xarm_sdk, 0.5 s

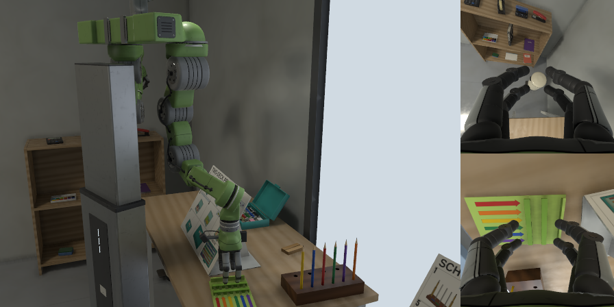R 37 -446 825, 0 0 -100, 56 83 0, 58, tips 19 -37 147, 18 37 147, -18 37 147, -18 -37 147. L 379 621 1322, 42 61 -67, 90 -35 25, 25, tips 18 21 147, 18 -20 147, -18 -20 147, -18 20 147. Base. Camera -743 -1280 1489, 66 71 -24, 73 -68 0
right.set_servo_cartesian([36.9, -445.7, 825.1, 180.0, -0.1, 146.2])
right.set_gripper_position(391)
right.move_thumb(18.6, -37.2, 146.7)
right.move_index(18.4, 36.8, 146.9)
right.move_middle(-18.4, 37.0, 147.1)
right.move_ring(-18.4, -36.9, 146.7)
left.set_servo_cartesian([379.0, 620.9, 1321.8, 159.9, -44.3, 83.1])
left.set_gripper_position(168)
left.move_thumb(18.4, 20.5, 146.8)
left.move_index(18.4, -20.5, 146.8)
left.move_middle(-18.4, -20.5, 146.8)
left.move_ring(-18.4, 20.4, 146.8)
base.move(0.0, 0.0, 0.0)

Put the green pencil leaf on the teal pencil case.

right.set_servo_cartesian([37.8, -448.1, 781.8, 180.0, -0.1, 146.2])
right.set_gripper_position(394)
right.move_index(18.4, 37.1, 146.9)
right.move_middle(-18.4, 37.4, 147.1)
right.move_ring(-18.4, -37.2, 146.7)
left.set_servo_cartesian([379.0, 620.8, 1321.8, 160.0, -44.2, 83.0])
left.set_gripper_position(169)
left.move_thumb(18.4, 20.8, 147.1)
left.move_index(18.4, -20.8, 146.9)
left.move_middle(-18.4, -20.8, 146.9)
left.move_ring(-18.4, 20.7, 146.9)
